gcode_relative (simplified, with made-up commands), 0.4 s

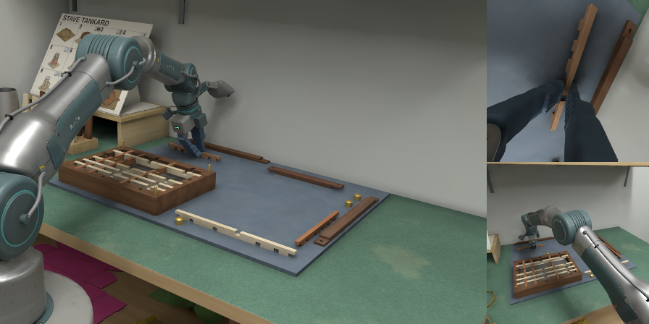R 833 217 24, 39 0 -92, 92 -1 39, 8. Base. Camera -371 -696 506, 80 51 -32, 55 -83 6

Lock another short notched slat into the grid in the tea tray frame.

G91 G1 X-0.6 Y-0.7 Z12.8 A0.0 B0.0 C0.5 S0.0
